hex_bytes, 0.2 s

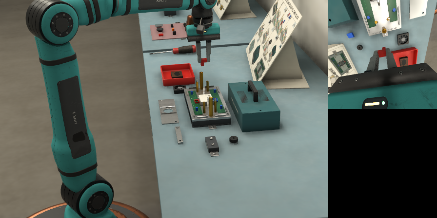R 106 657 1763, 0 100 0, -100 0 -7, 21. Base. Camera 782, -2 43 90, 100 5 0

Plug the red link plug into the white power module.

A0D88A7F4800800800FFF800800800
